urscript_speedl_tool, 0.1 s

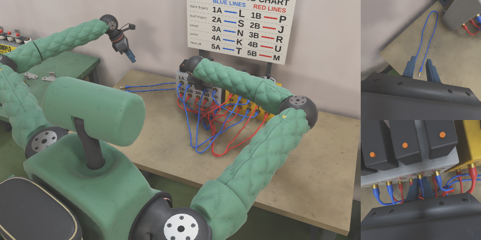R 81 956 1344, 20 87 45, 91 0 -41, 12. L -263 896 1538, 42 91 8, 20 0 -98, 27. Base. Camera 1076, -2 65 76, 100 3 0

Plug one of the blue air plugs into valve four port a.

speedl(in_tool([0.005, 0.010, -0.049, 0.00, -0.04, 0.00]), a=5) # right
rq_move(199) # right
speedl(in_tool([0.000, 0.000, 0.000, 0.00, 0.00, 0.00]), a=5) # left
rq_move(192) # left
set_base([0.000, 0.000, 0.00])
